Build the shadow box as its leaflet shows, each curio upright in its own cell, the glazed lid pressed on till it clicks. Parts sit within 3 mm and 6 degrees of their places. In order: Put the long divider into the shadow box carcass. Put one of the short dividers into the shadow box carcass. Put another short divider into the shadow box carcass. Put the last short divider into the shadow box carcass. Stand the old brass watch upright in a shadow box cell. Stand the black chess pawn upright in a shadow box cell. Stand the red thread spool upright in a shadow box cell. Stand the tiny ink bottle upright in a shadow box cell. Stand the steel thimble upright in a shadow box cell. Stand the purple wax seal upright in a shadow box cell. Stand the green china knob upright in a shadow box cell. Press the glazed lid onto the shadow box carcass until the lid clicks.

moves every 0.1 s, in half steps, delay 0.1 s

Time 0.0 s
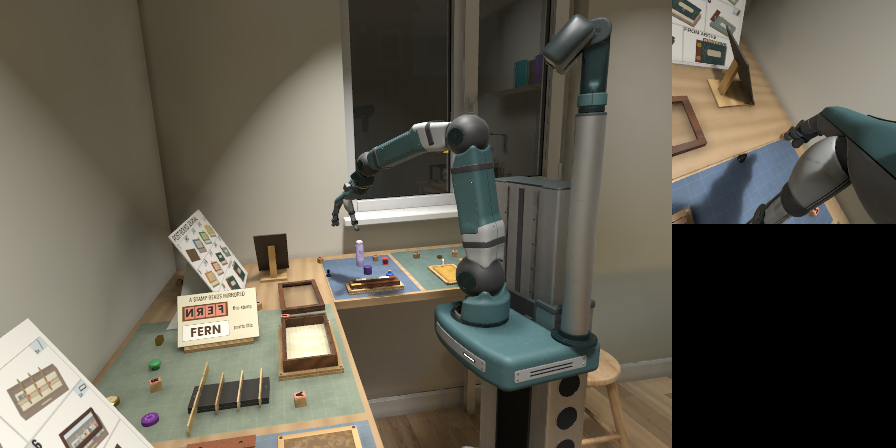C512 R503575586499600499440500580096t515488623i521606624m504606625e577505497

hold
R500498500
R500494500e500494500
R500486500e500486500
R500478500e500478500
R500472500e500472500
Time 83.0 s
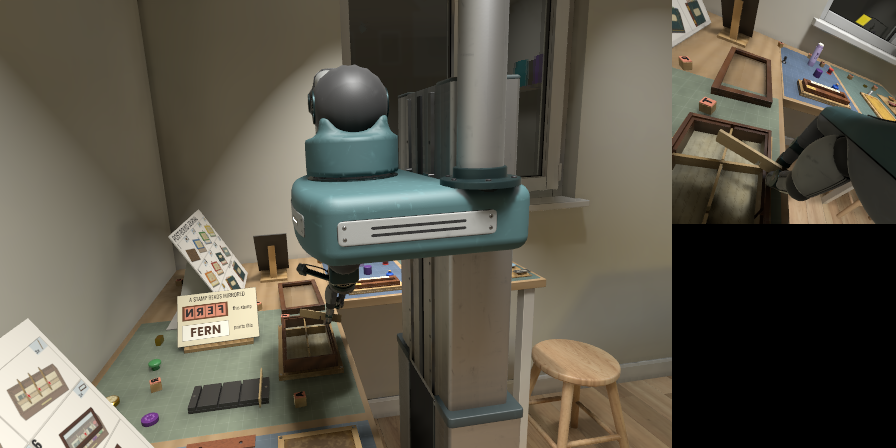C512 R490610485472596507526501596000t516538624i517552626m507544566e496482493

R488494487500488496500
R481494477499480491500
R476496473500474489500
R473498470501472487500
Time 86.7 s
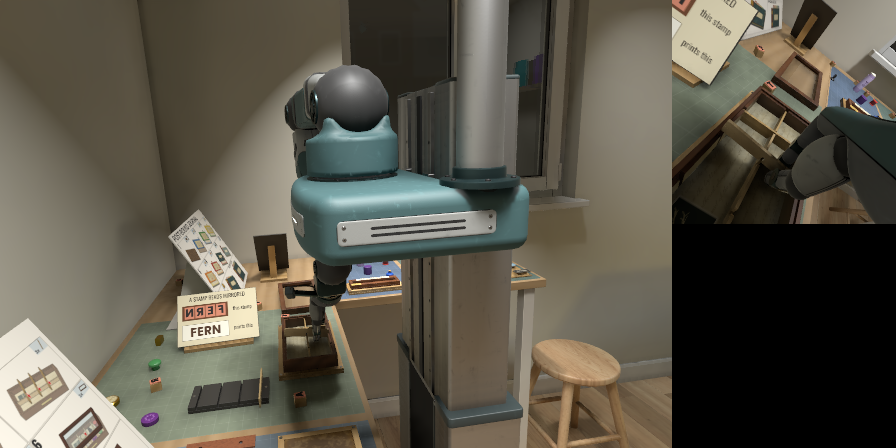C512 R481616476488599498491501600000t517538625i517551625m506544565e483486491

R500478500i500500499
R500482500
R500488500
hold
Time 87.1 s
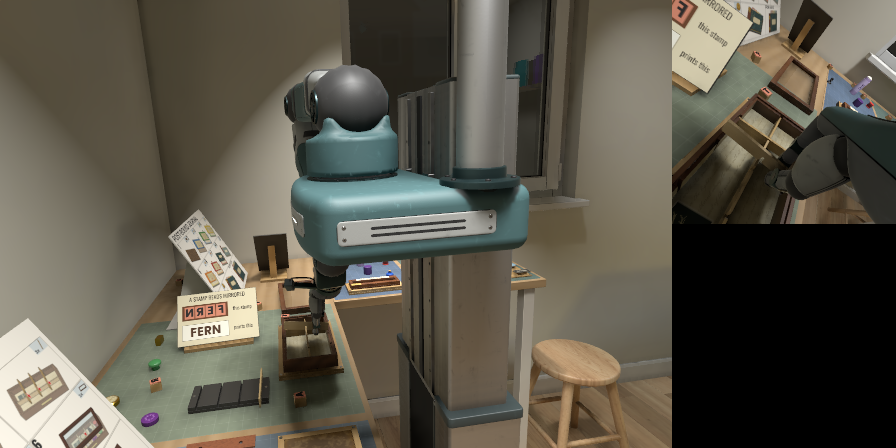C512 R481612476488599498491501600000t517538624i517552626m506544566e483482490

hold
hold
B504500500
B516500500
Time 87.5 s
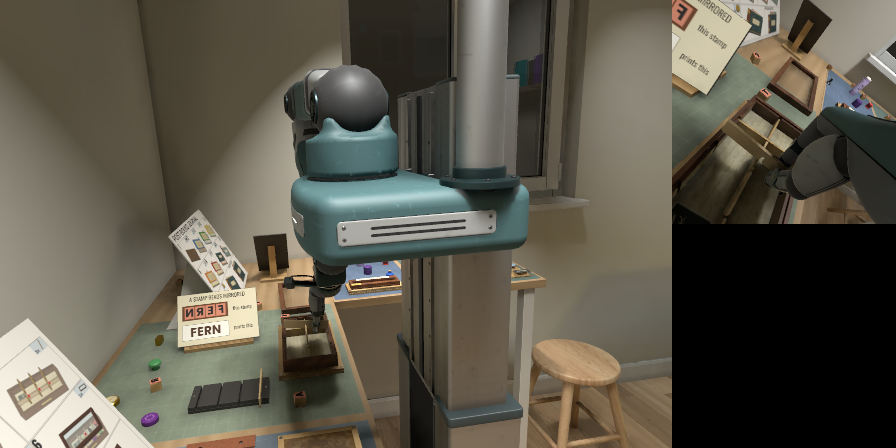C512 R481612476488599498491501600000t517538624i517552626m506544566e483482490

B528500500
B533500500
B525500500
hold
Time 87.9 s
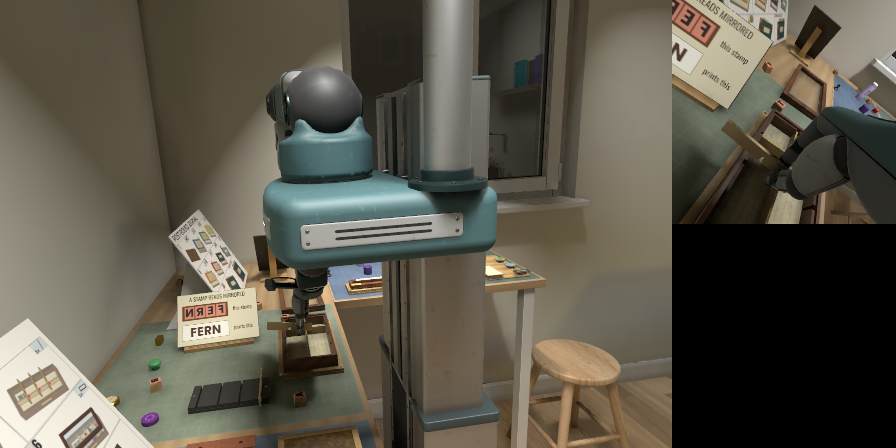C512 R469612475489599498491501600000t517538624i517552626m506544566e472482489

hold
hold
hold
hold
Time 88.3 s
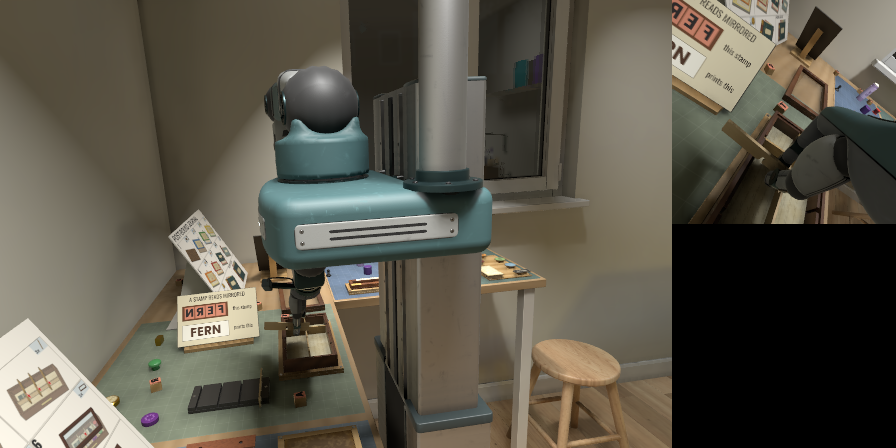C512 R470612475488599498491501600000t517538624i517552626m506544566e472482489

hold
hold
R514494503503502497500
R531486504505502493500
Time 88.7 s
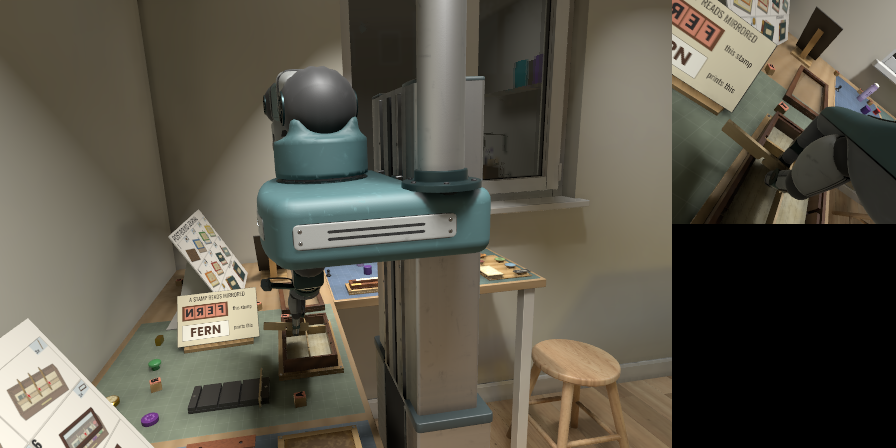C512 R470611475489599499491500600000t517538624i517552626m506544566e472482489

R558474499502508490500
R571472494501510487500
R551496501499500487500
R518526509496490488500t500508498i500499499
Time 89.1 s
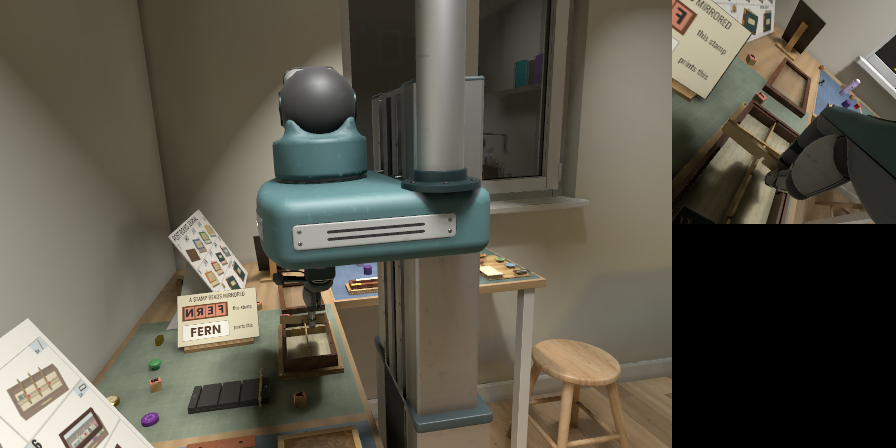C512 R482607475497600500495500600000t517538624i517552626m506544566e485479491

R498534510495490491500t500506498i500500499
R495528507497494497500i500500499
R499516502i500500499
R500506500i500500499
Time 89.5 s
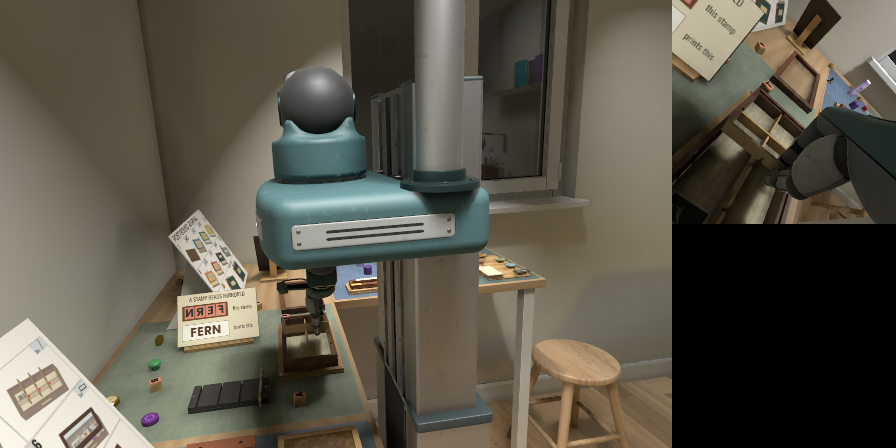C512 R482613476500600497489503599000t516538624i517552626m506544566e484482491

hold
hold
R497504501
R497510501
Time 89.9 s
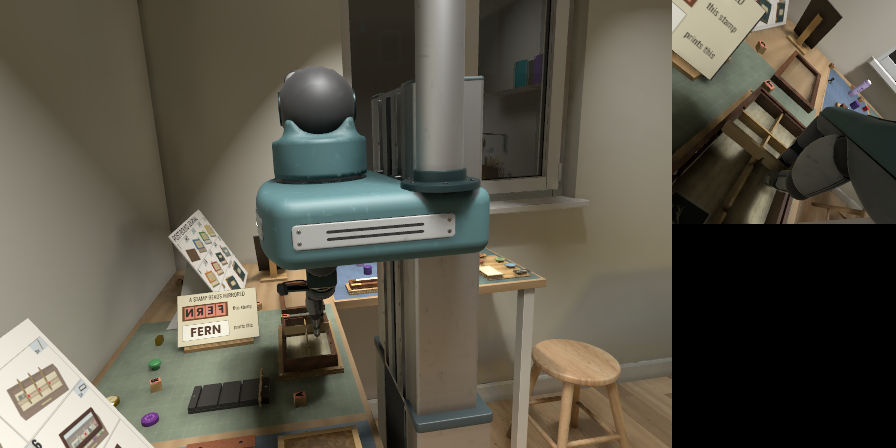C512 R482614476500600497489503599000t516538624i517552626m506544566e484482491

R497516501
R498518499
R500520500
R500520500
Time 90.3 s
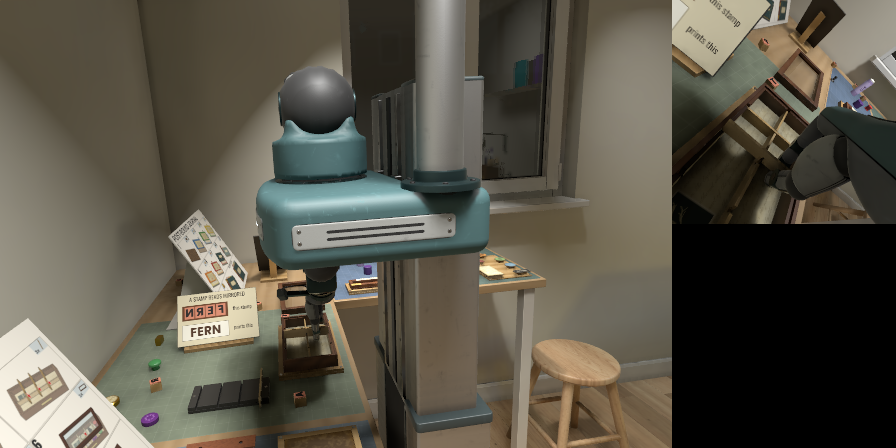C512 R481617476500600497489503599000t516538624i517552626m506544566e484486491

R500512500
hold
hold
R500508500
R500516500t500505499
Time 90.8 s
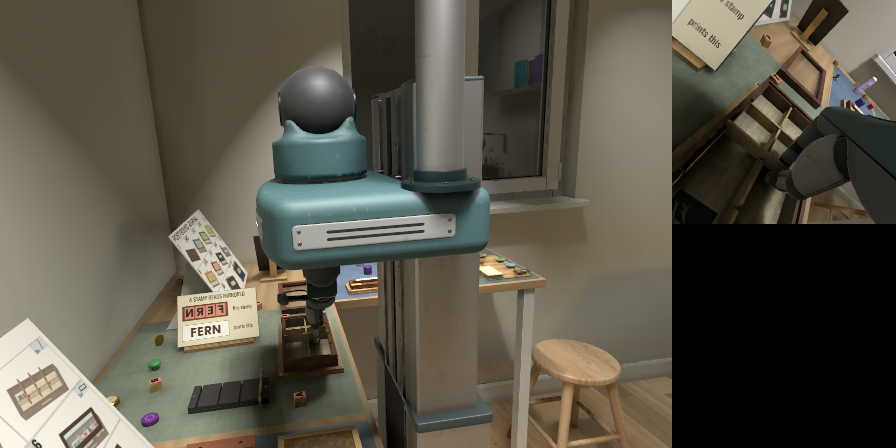C512 R481619476500600497489503599000t516538624i517552626m506544566e484488491

R500516500t500502500
Rt500499500i500501500
Rt500496500i499503501
Rt500494500i499506501
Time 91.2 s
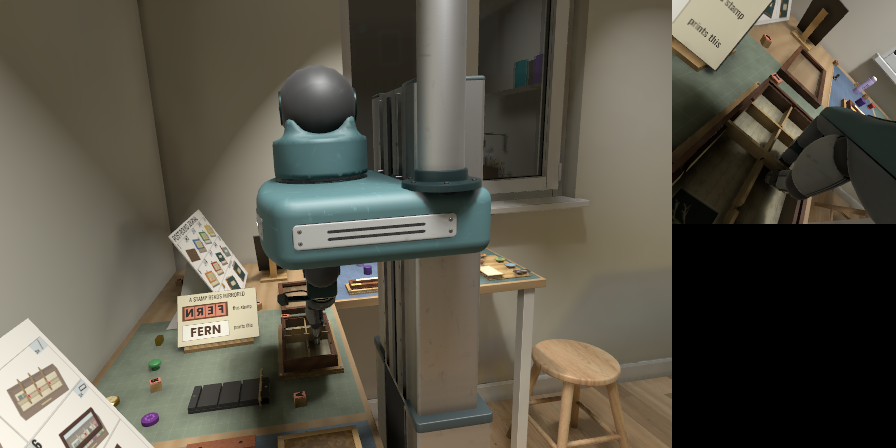C512 R481619476500600497489503599000t516538624i517552626m506544566e483488491

Rt499490500i498514500m500499504
Rt499490500i498516499m500499505
Rt499493500i498517498m500500506
R501516498t499499500i498516499m500500502
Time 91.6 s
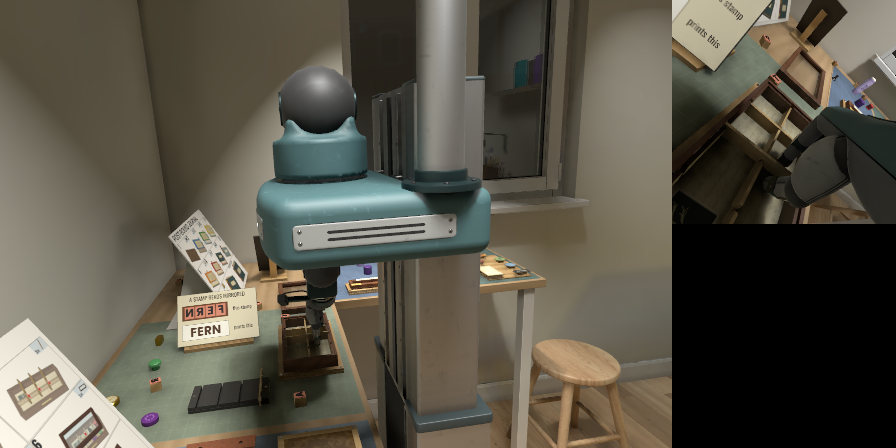C512 R481619476500600498489502599004t516531623i516557623m506543570e483489491

Rt500499501i499506501m500500503
Rt500503500i500496501m500500501
Rt501506499i501490500m500500497
Rt501508498i502490499m500500497
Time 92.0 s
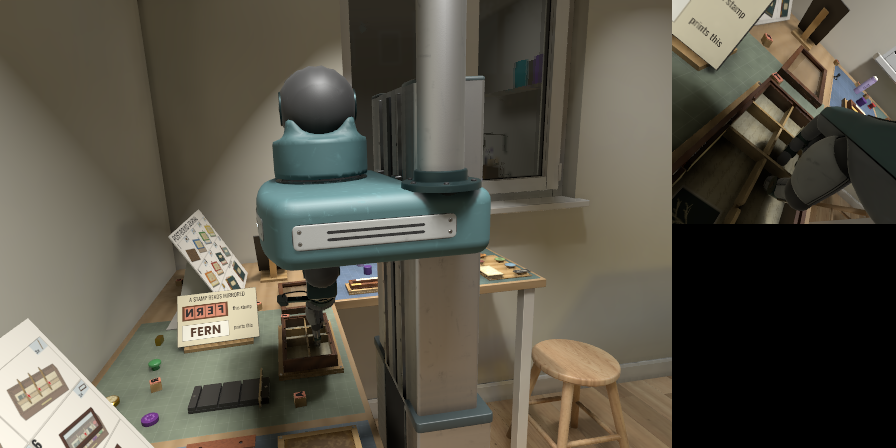C512 R481619476500600498489502599007t515531623i515563623m507543573e483488491

Ri501492499m500500497
Rt500505499m500500497
Rm500500497
Rm500500497
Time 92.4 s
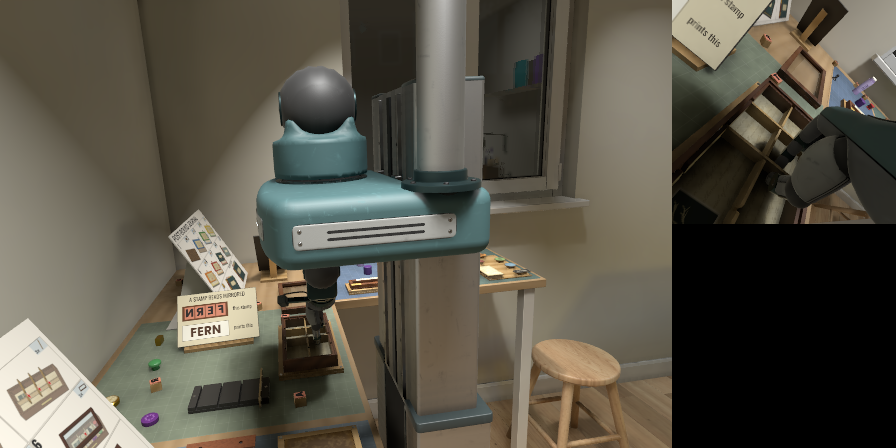C512 R481620476500600498489502599000t516537622i516556623m507544568e483489491

R499500502500500500500m500500497
hold
Rt500503500i500498500m500500497
Ri500498500m500501498
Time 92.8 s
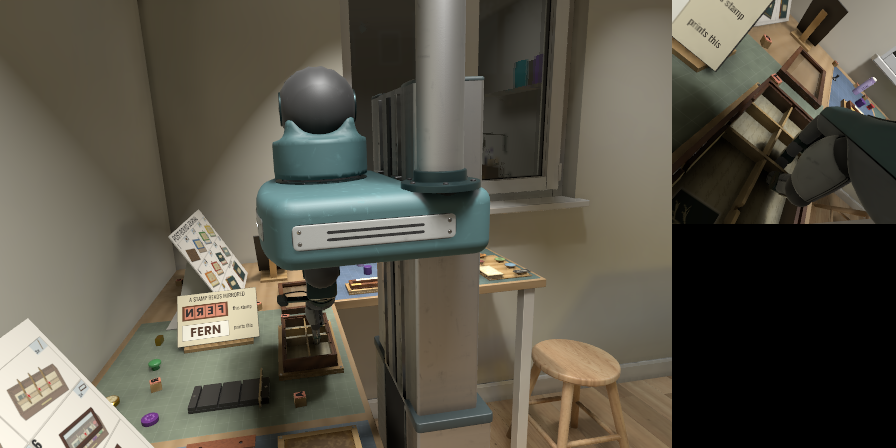C512 R481620476500600498489502599000t516538622i517554623m507544565e483489491

Rt500504499m500501498
R500500500t500505499i500497499
hold
hold
Ri501496499
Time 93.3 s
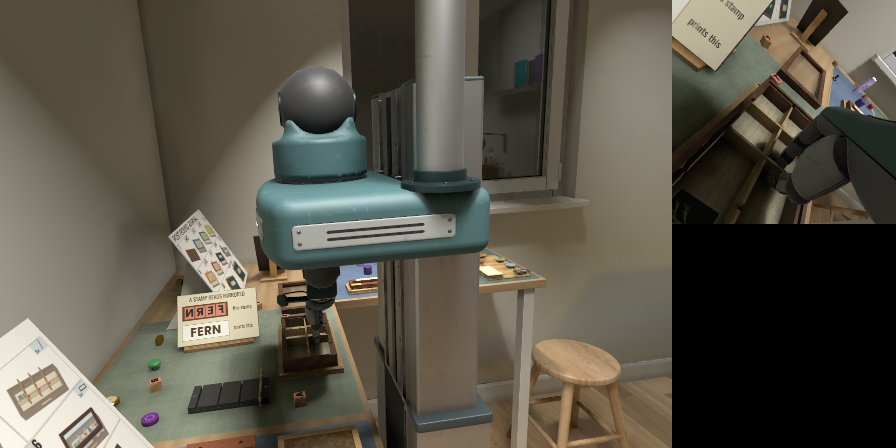C512 R481619476500600498489502599000t515538623i517553623m507545563e483489491

Rt500504499i500497499
Rt500501500i500499500
Rt500499500i500501500
Rt500497500i500503500
Rt500498500
hold
Ri499500500
hold
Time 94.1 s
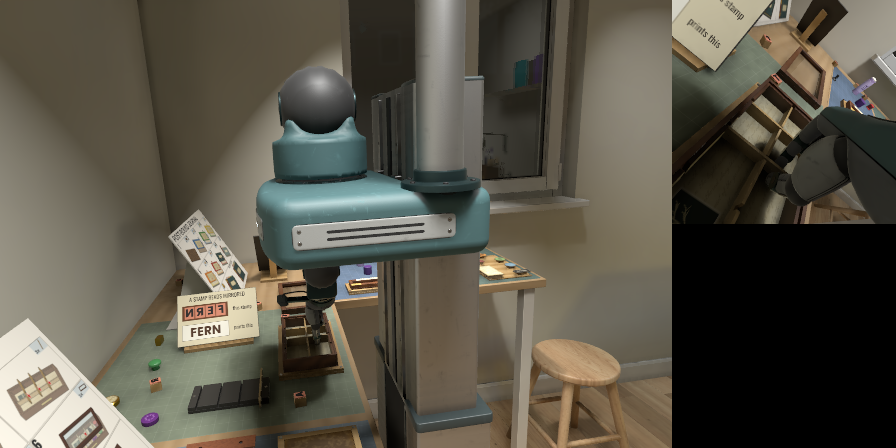C512 R481619476500600498489502599000t515537623i516556623m507545563e483489491

Rt500499500
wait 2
R500488500498500499500
R500474500t500499500
R497460507503502503500t500497501i500503501m500499503
R486452518505506509500t500495501i499505501m500498504
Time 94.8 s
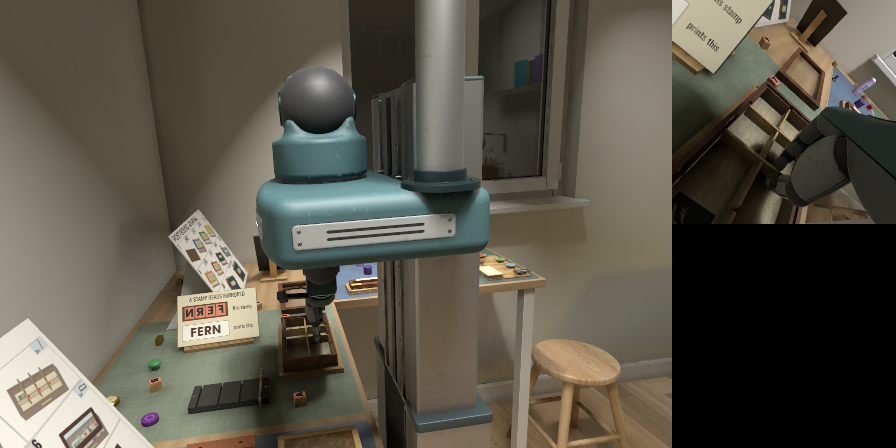C512 R481616477500600498490502599000t515536623i516556623m507545563e483484491

R466436525507508516500t500495501i499507501m500499506
R447424526507508520500t500496501i499506501
R429422521505502521500
R417430514503496519500m499500502
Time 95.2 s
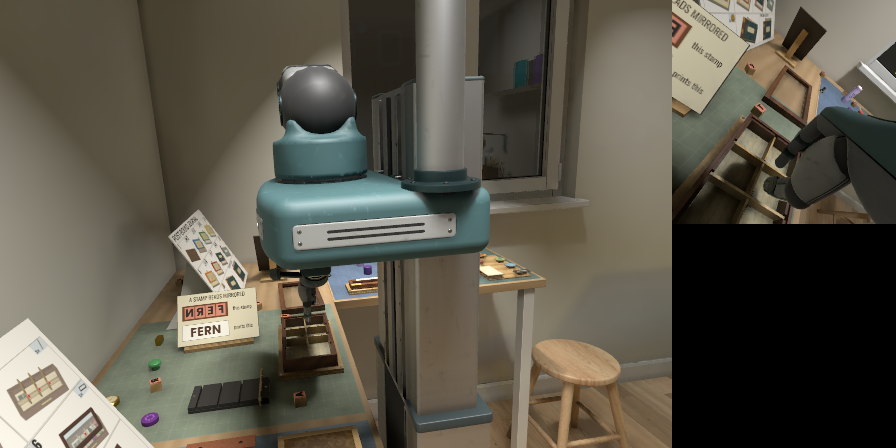C512 R473602482489599503495497600007t515530624i515563625m507543569e475468487

R408442509500488515500t500499500m499500502
R399454505499484513500
R392466502498480510500i500501500m500500502
R387476498497476507500m500500502
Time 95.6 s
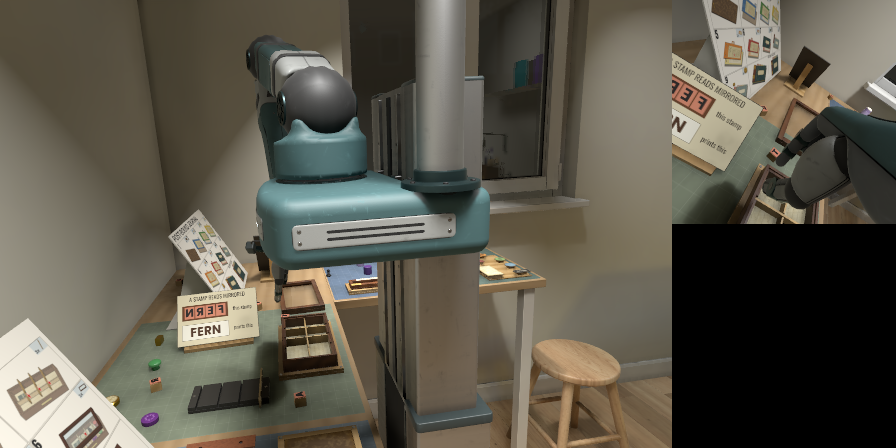C512 R453591484478598501486496599009t515529624i515564625m506543571e460456478

R386486496498474506500m500500502
R384494493499474504500m500500502
R383504490499474502500
R383510490500472500500m500501502
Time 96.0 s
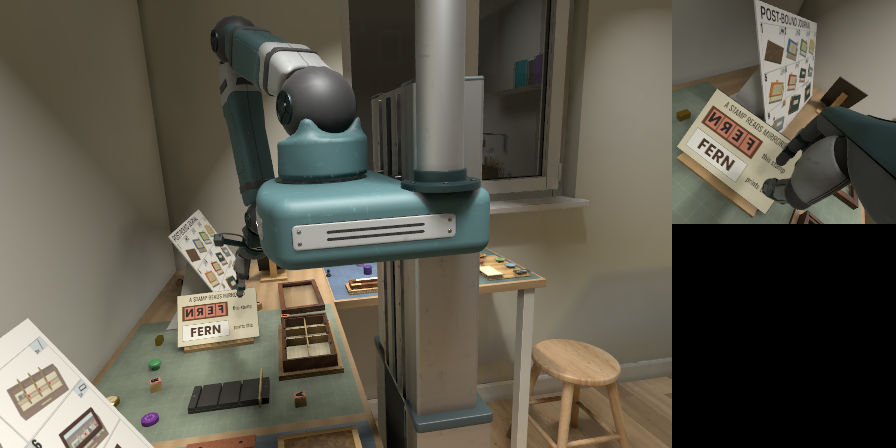C512 R430588483476597496469496595009t515529624i515565625m506543573e447452468

R385518491500472500500
R387522492501476498500
R389528497501478498500
R389534503501480498500
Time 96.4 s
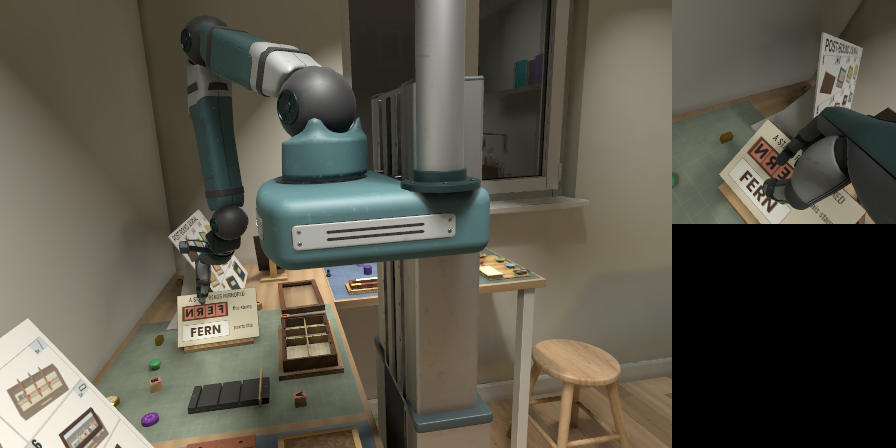C512 R407592482478597492452497587010t515529624i515565625m506544574e436456461

R395540516501486498500
R403544533498492499500
R423544549496500500500
R442542559496508500500
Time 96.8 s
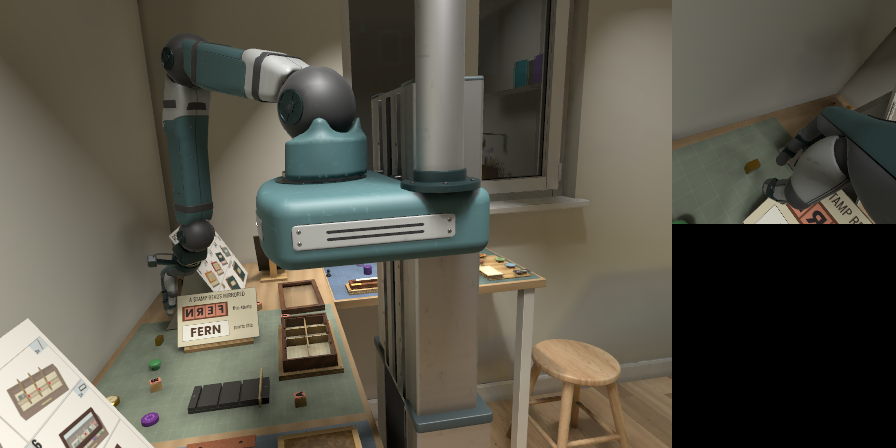C512 R386601487481597489444498583010t515529624i515565625m506544574e430466459

R467532556495510502500
R485522544495510502500
R497510525497508501500
hold
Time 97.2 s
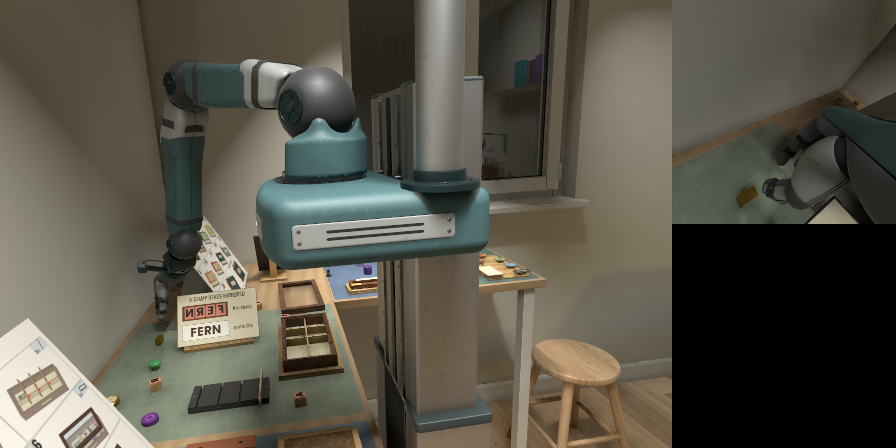C512 R379607497479597486450501586010t515529624i515565625m506544575e430474462

hold
hold
hold
hold
B496500504
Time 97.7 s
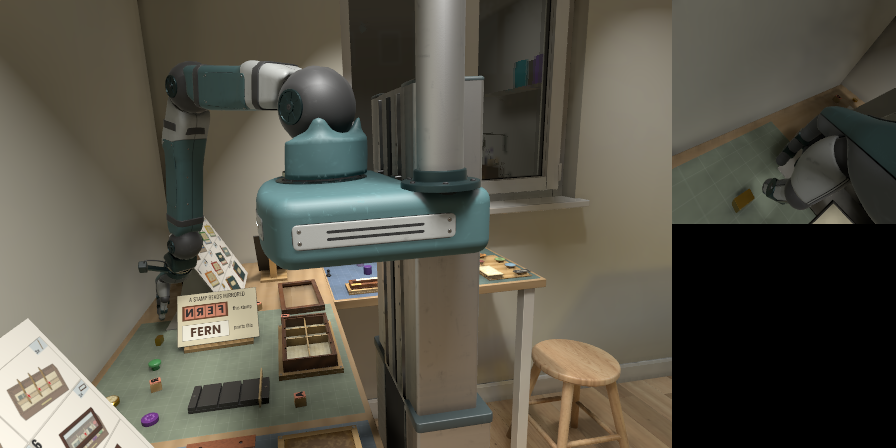C512 R379607497479597486450501587010t515529624i515565625m506544575e430474462

B488500512
R502500501 B478500522
R503498499 B469499530
B460499538
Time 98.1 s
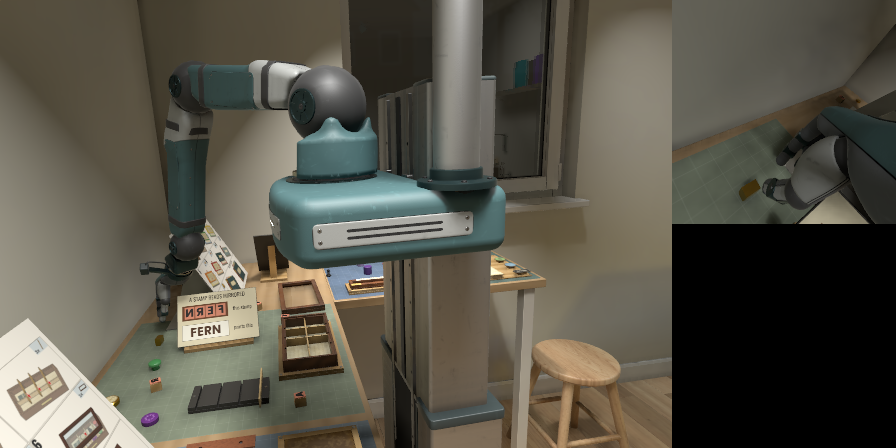C512 R383607492480597485446501584010t515529624i515565625m506544575e435474459

B453498545
B446497552
B441497558
R501500498 B435496561
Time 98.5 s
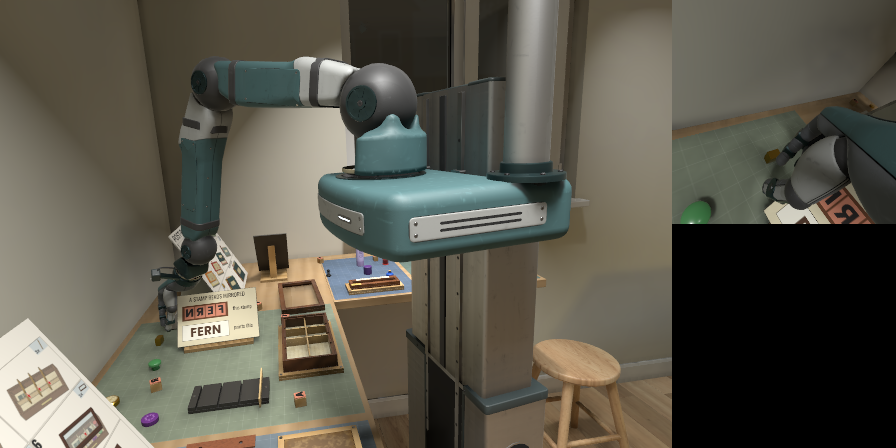C512 R393607477482597483434501575010t515529624i515565625m506544575e450474452

R501500498500500500500 B431496565
B428495568
B428495569
B427495570
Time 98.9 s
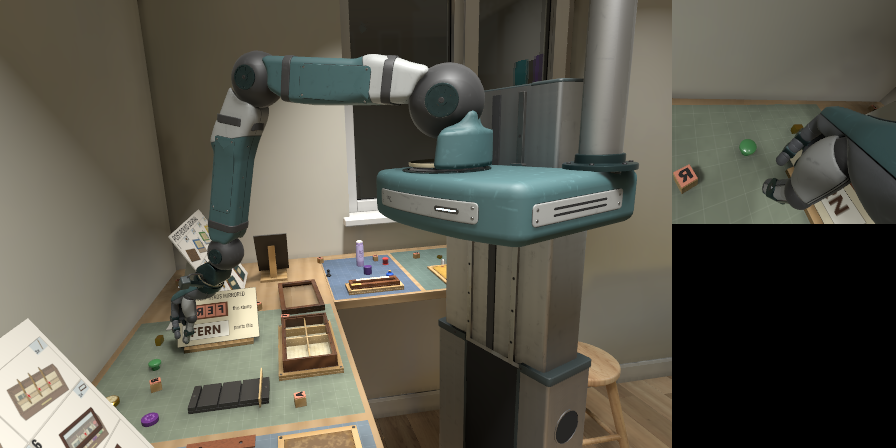C512 R411607459486597479420501560010t515529624i515565625m506544575e471474447

B428495568
B429496566
B432496564
B437496560
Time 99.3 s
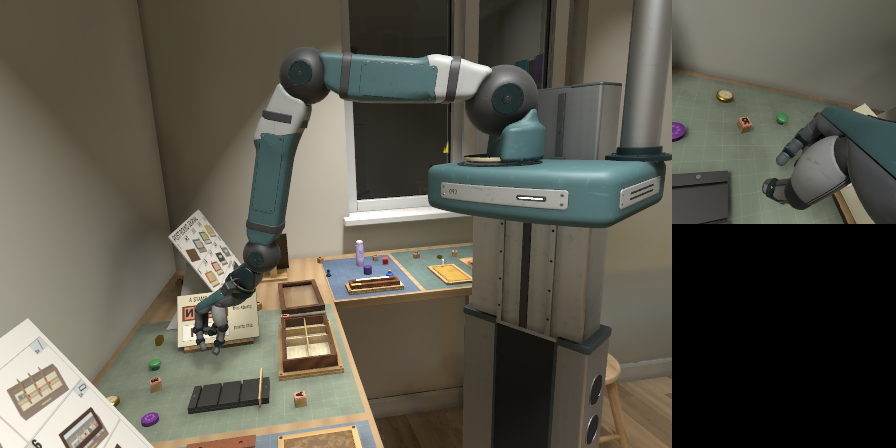C512 R431607447490597477410501544010t515529624i515565625m506544575e492474446

B442496556
B448497548
B456498540
R497502501 B464498534
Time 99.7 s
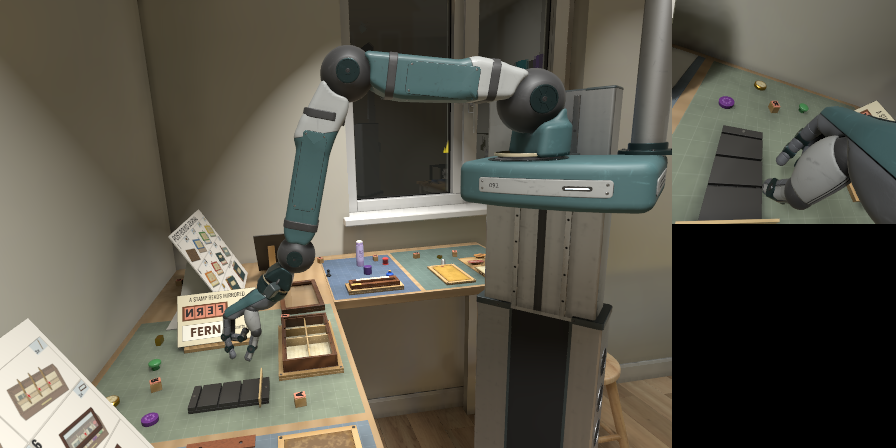C512 R448607440494597476405501530010t515529624i515565625m506544575e509474448

B472499527
B481499518
R499500502 B490499508
hold
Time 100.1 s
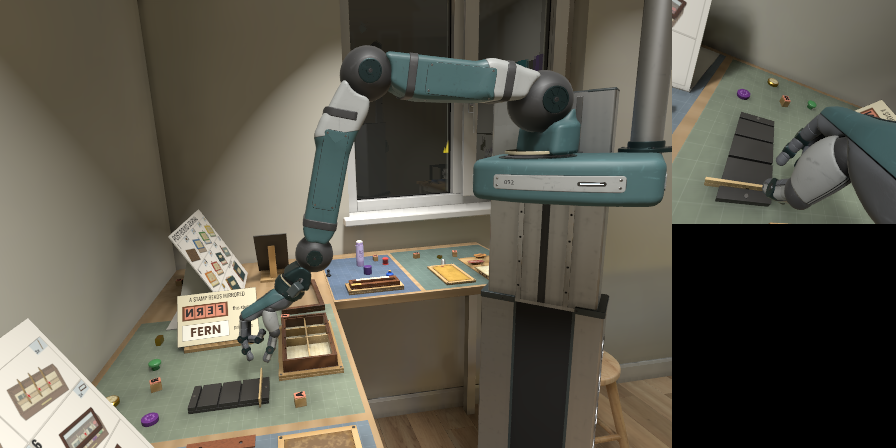C512 R455607438495597475403501525010t515529624i515565625m506544575e515474450

hold
hold
hold
hold
